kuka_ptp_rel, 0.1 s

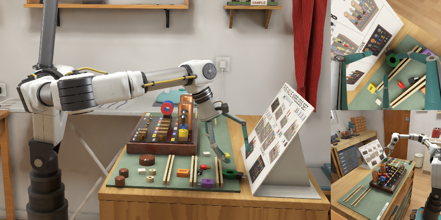R joints 117 56 -100 89 -93 71 27, 711 -275 77, 45 5 -89, -88 -11 -45, 80, tips 0 -51 200, 32 19 190, -44 25 200. Torso joints 239. Base. Camera 610 -1574 527, -8 97 -23, 100 9 1

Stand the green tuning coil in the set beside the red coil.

GRIP(59.4)
SET_thumb({thumb_x 0.0, thumb_y 12.1, thumb_z 0.0})
SET_index({index_x -2.8, index_y -1.3, index_z 2.2})
SET_middle({middle_x 3.7, middle_y -2.0, middle_z 0.0})
